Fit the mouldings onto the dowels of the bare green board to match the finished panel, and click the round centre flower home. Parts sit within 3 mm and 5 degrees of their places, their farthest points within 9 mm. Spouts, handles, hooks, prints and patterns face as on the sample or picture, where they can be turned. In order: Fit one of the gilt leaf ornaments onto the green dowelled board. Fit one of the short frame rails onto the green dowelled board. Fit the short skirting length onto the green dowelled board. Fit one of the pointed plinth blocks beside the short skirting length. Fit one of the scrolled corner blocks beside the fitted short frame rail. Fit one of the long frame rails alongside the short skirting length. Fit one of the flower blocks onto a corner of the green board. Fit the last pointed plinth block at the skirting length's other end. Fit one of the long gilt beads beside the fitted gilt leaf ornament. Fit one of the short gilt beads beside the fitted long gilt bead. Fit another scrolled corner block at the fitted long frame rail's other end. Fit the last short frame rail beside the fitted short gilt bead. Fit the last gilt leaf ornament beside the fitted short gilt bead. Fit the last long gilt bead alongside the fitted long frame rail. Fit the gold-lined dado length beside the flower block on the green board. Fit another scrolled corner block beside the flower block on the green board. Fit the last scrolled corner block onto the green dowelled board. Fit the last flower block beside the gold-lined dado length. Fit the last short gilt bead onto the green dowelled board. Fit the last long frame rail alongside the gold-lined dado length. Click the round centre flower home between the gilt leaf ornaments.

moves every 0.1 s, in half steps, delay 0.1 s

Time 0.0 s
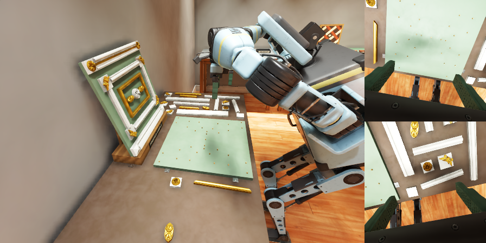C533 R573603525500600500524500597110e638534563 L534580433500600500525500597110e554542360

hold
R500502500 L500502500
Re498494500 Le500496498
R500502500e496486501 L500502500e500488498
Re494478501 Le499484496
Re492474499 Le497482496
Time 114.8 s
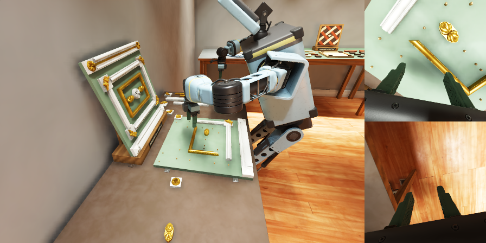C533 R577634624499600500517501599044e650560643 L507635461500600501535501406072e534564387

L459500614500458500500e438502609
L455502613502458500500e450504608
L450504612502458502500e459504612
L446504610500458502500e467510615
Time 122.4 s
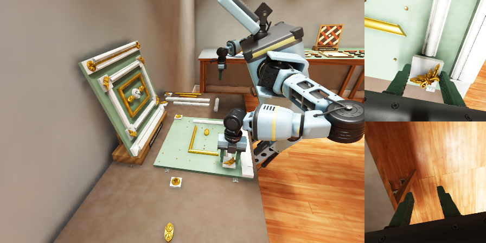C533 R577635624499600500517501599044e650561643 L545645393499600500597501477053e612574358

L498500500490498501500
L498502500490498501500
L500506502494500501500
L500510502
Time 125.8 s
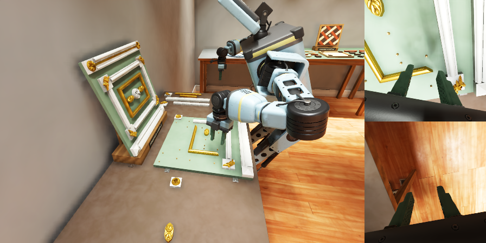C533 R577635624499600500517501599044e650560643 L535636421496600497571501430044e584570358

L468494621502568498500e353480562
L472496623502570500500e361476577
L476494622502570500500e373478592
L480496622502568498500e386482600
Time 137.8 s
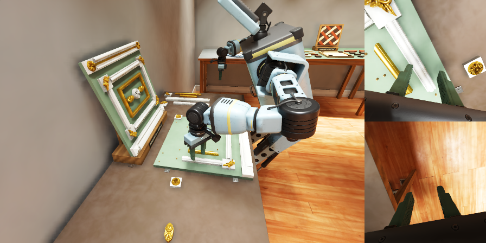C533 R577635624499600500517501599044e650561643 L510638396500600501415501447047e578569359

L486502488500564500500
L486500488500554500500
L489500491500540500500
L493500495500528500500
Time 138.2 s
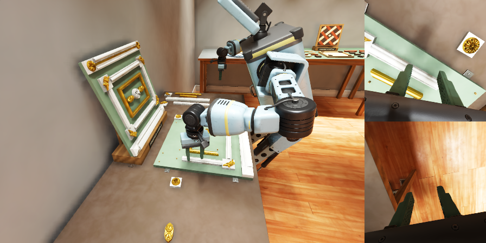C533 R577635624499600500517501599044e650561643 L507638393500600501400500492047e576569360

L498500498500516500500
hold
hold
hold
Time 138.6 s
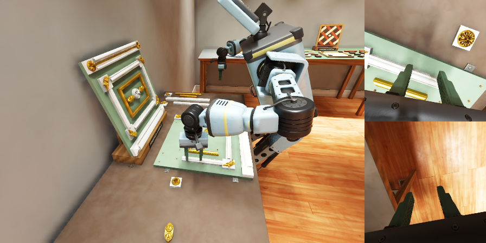C533 R577635624499600500517501599044e650561643 L506638392500600501400500506047e575569360

B500503500
B501507500
L500502498 B501511500
B502515500
L500502498 B503519500
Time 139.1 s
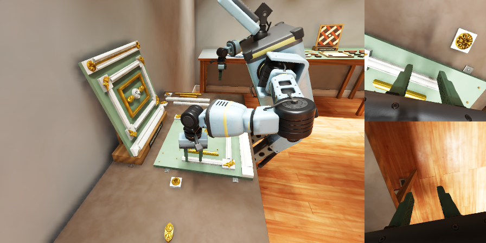C533 R576635622499600499517501599044e650561640 L505638390500600501400500506047e574569358

B503523500
B504527500
B504530500
B505532499
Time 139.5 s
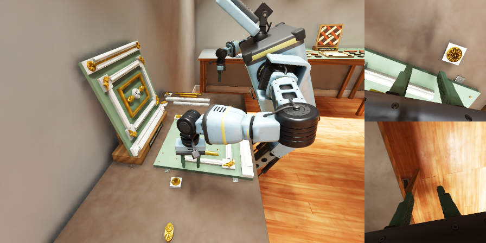C533 R573635612499600499517501599044e646561631 L502638380500600501400500506047e571569348

B505534499
B505536500
B505537500
B505538500
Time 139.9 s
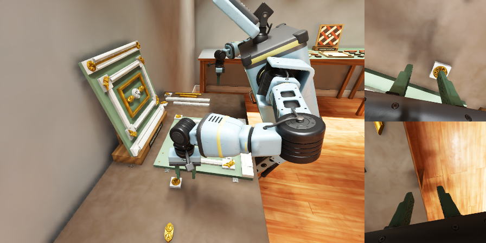C533 R568635600499600499517501599044e641561617 L497639369500600501400500506047e566569335

B505538500
B505537500
B505536500
B505534500
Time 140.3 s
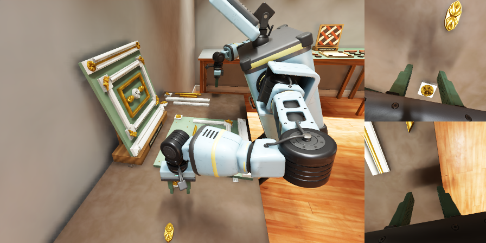C533 R562635582499600500517501599044e635561601 L491639351500600501400500506047e560569319

B505532500
B504529499
B504527499
B503524500
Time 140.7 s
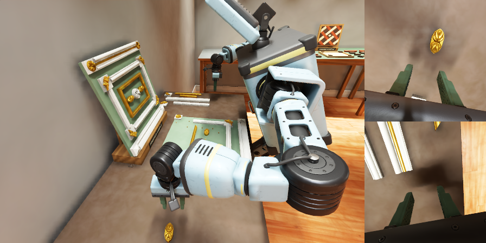C533 R557635570499600500517501599044e630561588 L486639339500600501400500506047e555569306

B503520500
B502515500
B501511500
B501506500
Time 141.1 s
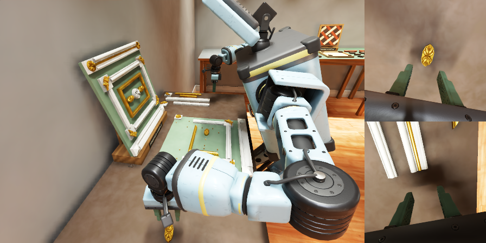C533 R554634561499600500517500599044e627561580 L482639330500600501400500506047e551569297

hold
hold
hold
hold
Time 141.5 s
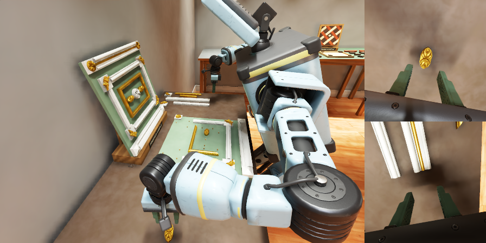C533 R553635559499600500517501599044e627561578 L481639328500600501400500506047e551569296

hold
hold
hold
L500504500
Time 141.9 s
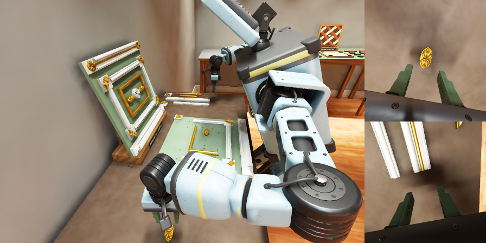C533 R553635559499600500517501599044e627561578 L482639328500600501400500506047e551569296

L501526496
L501548492
L499554492
L499544496
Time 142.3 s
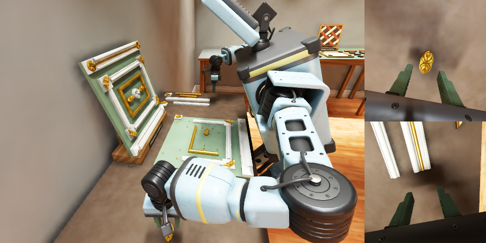C533 R553635559499600500517501599044e627561578 L482645327500600501400500506047e550569296

L500524500
L500508500
hold
hold
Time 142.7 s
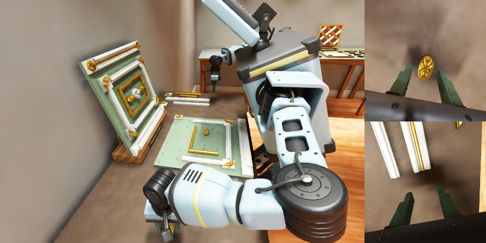C533 R553635559499600500517501599044e627561578 L482650327500600501400500506047e548570296

hold
L498504500
L498508498
L500512498
L500512500
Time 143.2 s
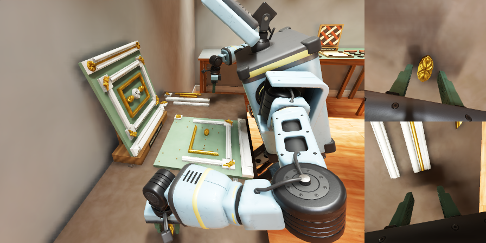C533 R553635559499600500517501599044e627561578 L481651326500600501400500506047e548570296

L500512500
L500512500
L500512500
L500510500
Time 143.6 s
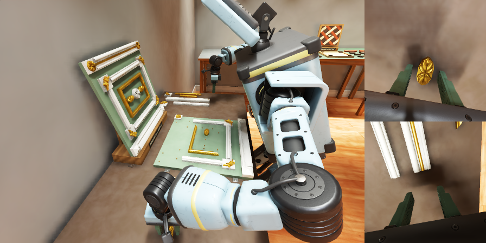C533 R553635559499600500517501599044e627561578 L481654326500600501400500506047e547570297

L500506500
hold
hold
L500500500498500502470
hold
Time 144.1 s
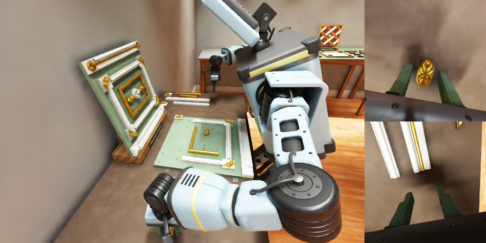C533 R553635559499600500517501599044e627561578 L481655326500600501400500506047e547570297

L500500500500500500500
hold
L500498500
L500488500
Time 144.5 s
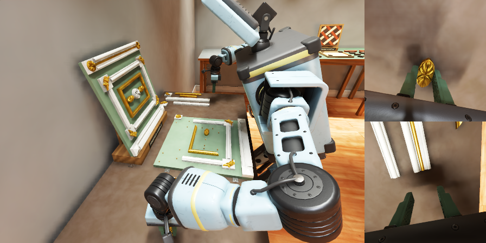C533 R553635559499600500517501599044e627561578 L481655326500600501400500506027e547570297

L500472500
L502458500
L502448502
L506448515
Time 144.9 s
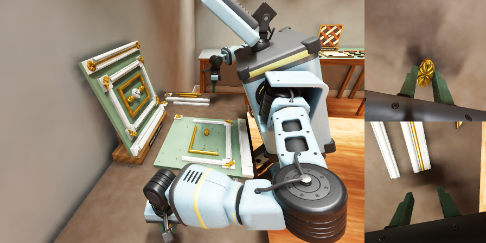C533 R553635559499600500517501599044e627561578 L481650326499600501400499506027e549570296

L512452533502502498500
L521464552
L530474571500504500500
L536480592
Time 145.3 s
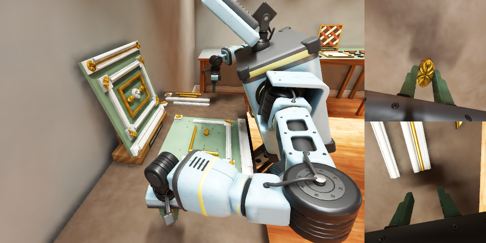C533 R553635559499600500517501599044e627561578 L484640333500600501400500507027e551569296

L543484607500504500500
L545490613500506498500
L545494613500506498500e442496520
L545496613502506500500e433492529
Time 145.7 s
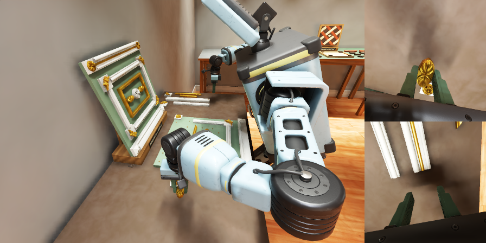C533 R553635559499600500517501599044e627561578 L492636352500600501401500510027e544569298

L545496611502506500500e423490541
L545500611502506500500
L545502611500504500500
L545504613500504500500
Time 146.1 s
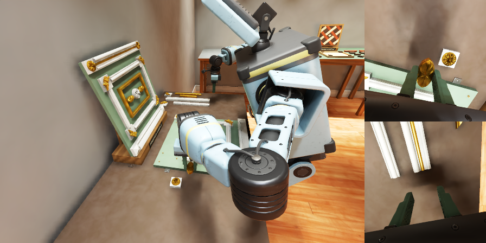C533 R553635559499600500517501599044e627561578 L503635379500600501401500515027e528567306

L545506613502506500500e402500598
L545508611502506500500e408500611
L545508609502506500500
L542514601
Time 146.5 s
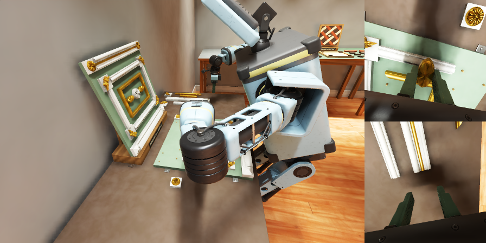C533 R553635559499600500517501599044e627561578 L513637403500600500402500519027e506567327

L534518586500504500500
L527524565
L518526546502502500500
L509528523
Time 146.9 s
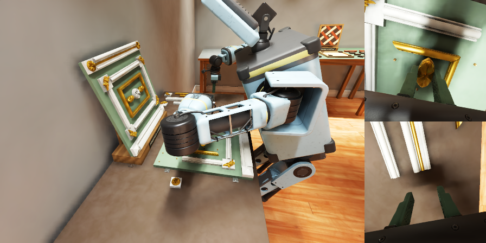C533 R553635559499600500517501599044e627561578 L521640422500600500402500522027e494572350

L503526506e499510510
L500516498
L500506500
hold
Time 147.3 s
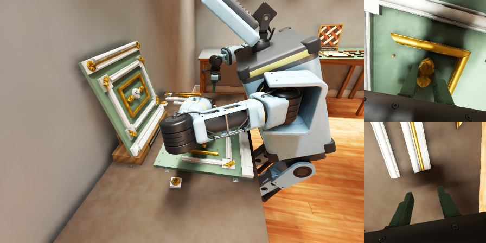C533 R553635559499600500517501599044e627561578 L522645425501600501403500522027e494575354

hold
hold
L500504500
L498508500498500500500
L498512500
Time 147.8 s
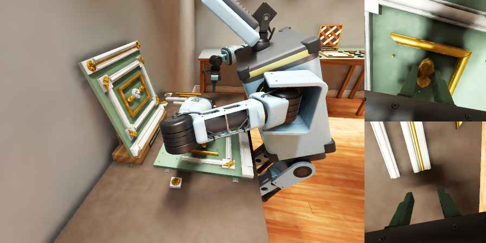C533 R553635559499600500517501599044e627561578 L522646425501600501403500522027e494575354

L500512500
L500510500
L500510500
L500510500
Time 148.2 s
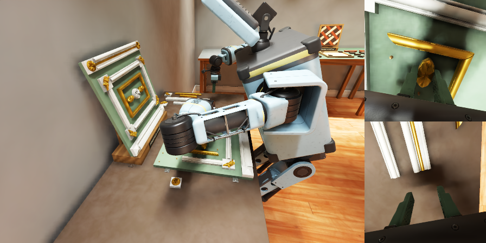C533 R553635559499600500517501599044e627561578 L522648425501600500403501522027e494577355

L500508500
L500508500
L500510500
L500512500
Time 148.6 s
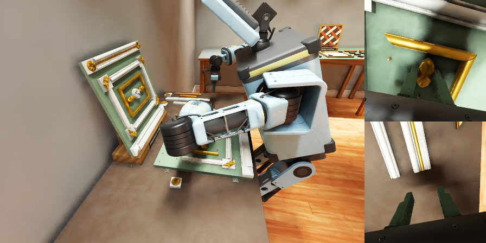C533 R553635559499600500517501599044e627561578 L522650425501600500403501522027e494578355

L500516500
L500516500
hold
hold
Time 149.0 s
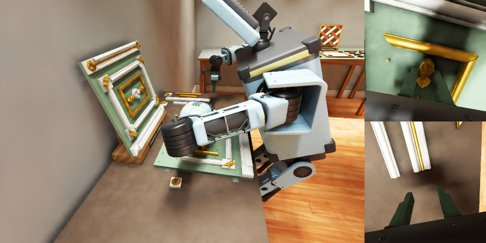C533 R553635559499600500517501599044e627561578 L522651425500600500403500523027e494579355

L500506500
L500502500500500500519
L500500500
hold
hold
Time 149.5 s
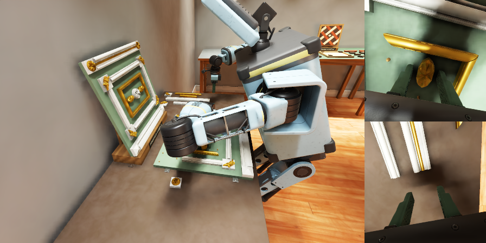C533 R553635559499600500517501599044e627561578 L522651425500600500403500523046e494579355

R498500502500500500490 L500498498
R489500510 L498490498
R476500517 L498478500
R458500530 L500466502
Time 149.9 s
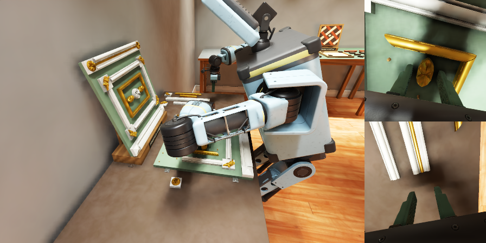C533 R552635561499600500517501599034e626561578 L522650425500600500403500523046e494578355

R441498544 L500458498
R427500554 L492456487
R419502561 L484458472
R416504564502502500500 L473468451e520468437
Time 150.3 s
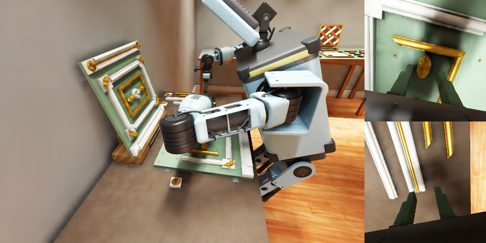C533 R538635571499600499517501599034e616566581 L521641423500600500403500523046e494573352

R414506564 L467480432e533474415
R412510566 L460486413e551478396
R416512564 L458484401
R423520559 L460486394
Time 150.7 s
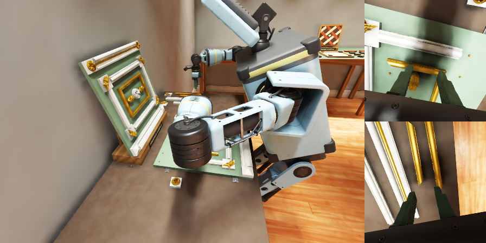C533 R519636585500600500518500598034e599575582 L513636407500600500403500523046e501568334

R436532549e428522487 L466490394
R453540539 L471492391
R467544527 L475494388
R484546514 L481496388500502500500
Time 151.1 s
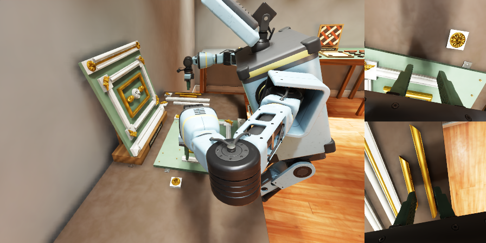C533 R506643594500600500518500598034e583580579 L506634384500600501403500523046e521567311

R495542505 L487498389
R500526502500502500500 L493502388
L497504389
L503502401
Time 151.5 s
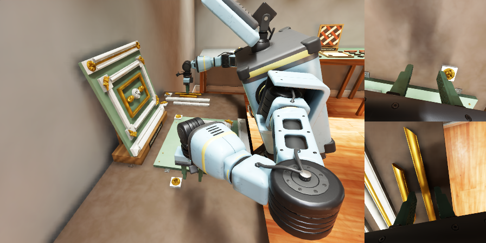C533 R504650595500600501518500598034e580584578 L503633362500600501403500523046e546568297

L505502415
R500502500 L506504437e555510491
Re500498500 L505502459e536510495
L501500480
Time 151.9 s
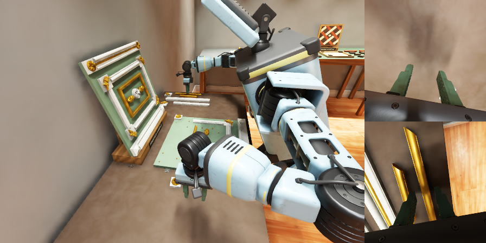C533 R505651595500600500519500598034e580584578 L505634343500600501403500524046e563570293

hold
hold
hold
hold
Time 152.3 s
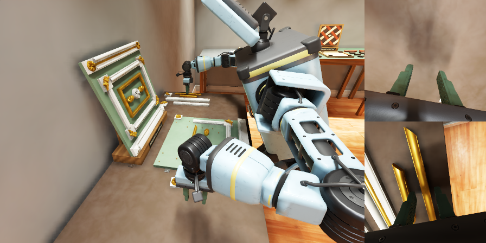C533 R504650595500600500519500598034e580583578 L504634341500600501403499524046e565570293

hold
R502502500 L500500500
R502506500
R502510500
R502512498
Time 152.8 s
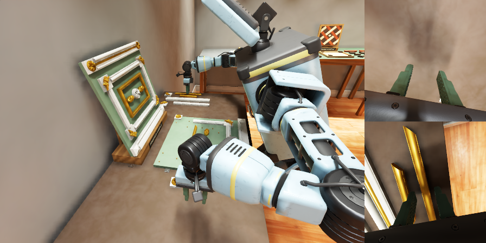C533 R505651595499600501519500598034e580583578 L504634341500600501403499524046e565570293

R502512498
R500512500
R500512500
R500512500
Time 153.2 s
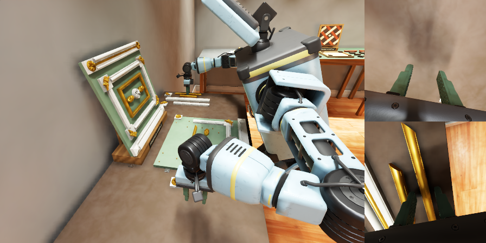C533 R505653595499600500519500598034e580584578 L504634341500600501403499524046e565570293

R500510500
hold
hold
hold
R500500500500500500473
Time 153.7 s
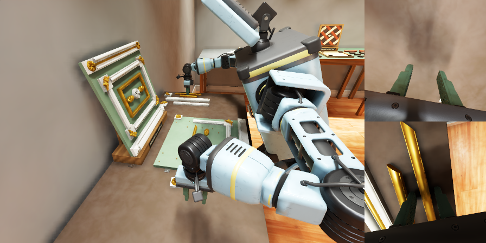C533 R505655595500600500518500598034e579585578 L504634341500600501403499524046e565570293

hold
hold
hold
hold
